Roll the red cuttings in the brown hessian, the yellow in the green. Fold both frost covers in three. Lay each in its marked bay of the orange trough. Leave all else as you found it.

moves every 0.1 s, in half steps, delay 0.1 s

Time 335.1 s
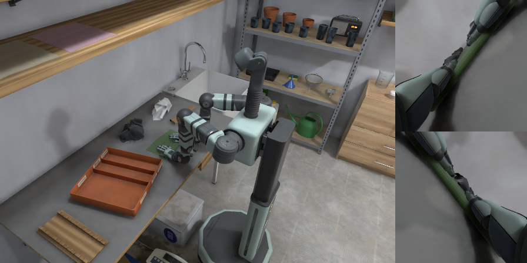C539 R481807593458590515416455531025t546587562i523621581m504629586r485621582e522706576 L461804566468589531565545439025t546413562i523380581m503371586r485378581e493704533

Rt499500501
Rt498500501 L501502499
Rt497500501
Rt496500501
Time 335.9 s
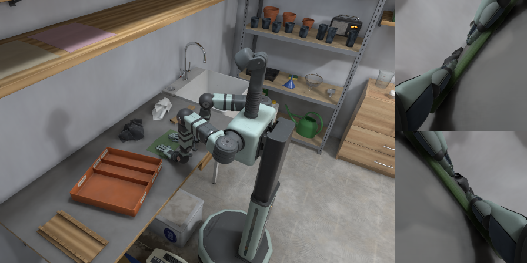C539 R480807594458590515416456531024t543588562i523621581m504629586r485621582e521706576 L460804566468589531566545439025t547413563i523380581m503371586r485378581e494704533

R506478497e504474516 L506478497e485480487
R513466490t500501500e505466523 L513468493497500500500e476470478
R523466483500500500500t502500500e509468536 L520466486t500499499e472472474
R537478478t504499499e513482548 L533476479e472484471
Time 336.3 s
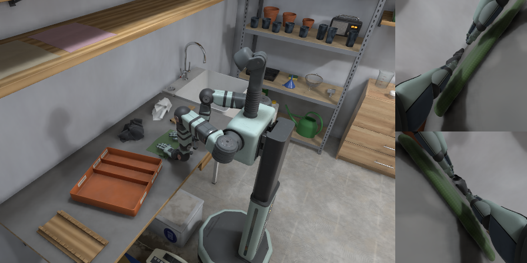C539 R482802593459590515416456531024t542588563i523621581m504629586r485621582e522701580 L461800565468590530566544439026t547414564i523380581m503371586r485378581e491699531

R541486477e516498560 L539486477e475498471
R544494474t503499499e520516564 L543494475e475512474
R540500475t502500500e520526555 L543498478t501500499e478520474
R533502479 L536500482
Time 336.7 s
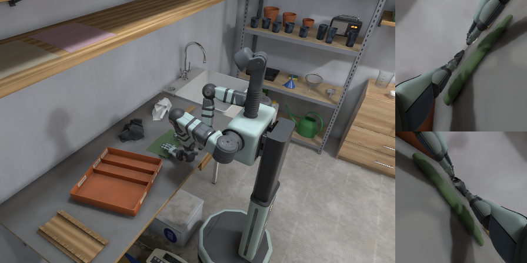C539 R490799588459590515416456531025t546587562i523621581m504629586r485621582e526700593 L469797560468590529566544438025t547413563i523380581m503371586r485378581e484698524

R521502485 L523500486t500500499
R511500492 L511500492t499500500
hold
hold
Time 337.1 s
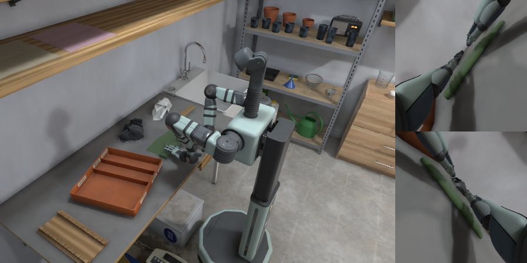C539 R494800585459590515416456531025t547587562i523621581m504629586r485621582e529705600 L473798558468590529566544439025t546413562i523380581m503371586r485378581e480702520

R499510499 L499512501
R497522500 L497522503
R496528501 L497528503
R496526501 L497526503
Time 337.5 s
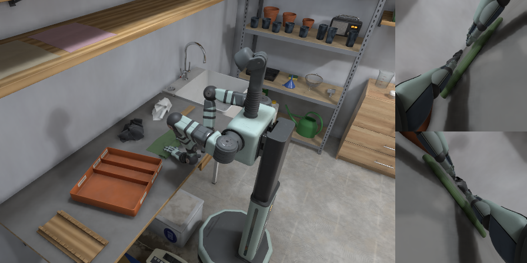C539 R493803586459590515416456531025t547587562i523621581m504629586r485621582e528706598 L472801558468590529566543438025t546413562i523380581m503371586r485378581e482703522

R499514499 L499514501
hold
hold
hold
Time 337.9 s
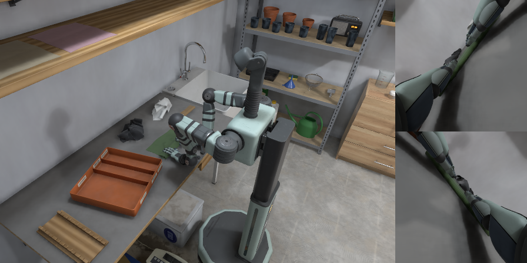C539 R493806586459590515416456531025t547587562i523621581m504629586r485621582e527708595 L472804559468590529566544438025t546413562i523380581m503371586r485378581e484706524

hold
hold
R501500499 L501500499
R501502499
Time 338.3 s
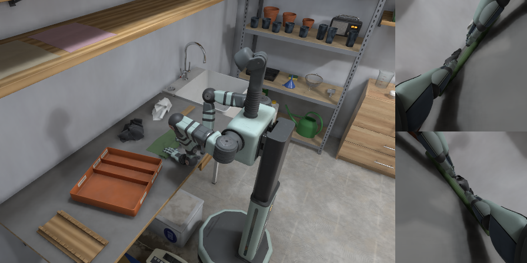C539 R493806586459590515416456531025t547587562i523621581m504629586r485621582e527708595 L472804559468590529566544438025t546413562i523380581m503371586r485378581e484706524

L503502500
R503502500 L503502500
R503502500 L501502499
R503502497 L501502499
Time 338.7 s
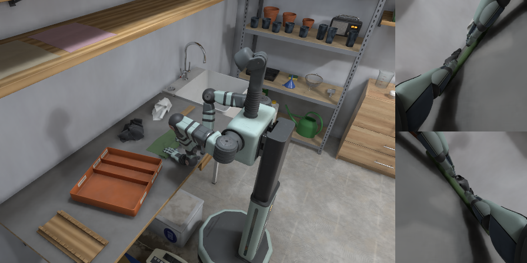C539 R493806586459590515416456531025t547587562i523621581m504630585r485622582e527709594 L472804559468590529566544439025t546413562i523379581m503371586r485378581e484706524

R503504497
Rm500498501 L503502500
R501502499500500497500
Rm499497503 Li500502502
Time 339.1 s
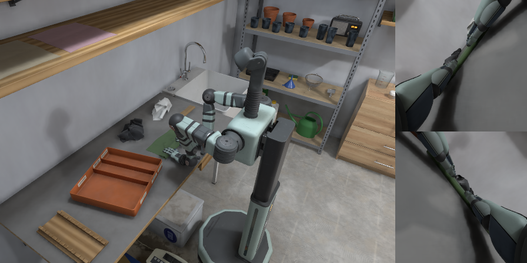C539 R493807586459590515416456531025t547587562i523621581m504630584r485622581e527710594 L472805559468590529566544439026t546413562i523378580m503371585r485378581e484706525

hold
Li500502503
Rm500497504r500499502 Li500502503
Li500503503
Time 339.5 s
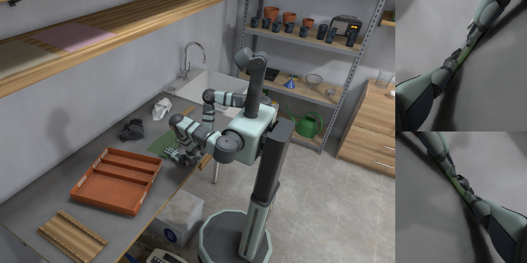C539 R493807586459590516416456531025t547587562i523621581m503630584r485622581e526709594 L472805559467590530566544439026t546413562i522378580m503371585r485378581e484707525

Rm500496505 Lr500501501
Rr500498502 Li500503503
L501502499
Rm500496505r500499501
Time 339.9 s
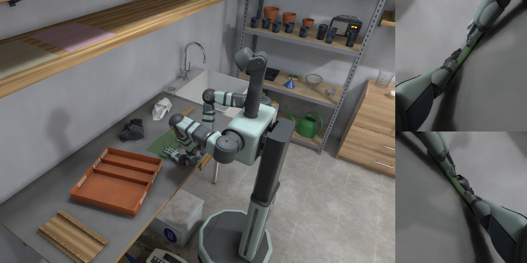C539 R493807586459590516416456531025t547587562i523621581m503630585r485622582e526709594 L472805559467590530566544439025t546413562i523379581m503371585r485378581e484707525

Rm500496505
R501502499 L500500500r501501501
R494502503m500495505 L494500503
R489502505 L489502508i499503504
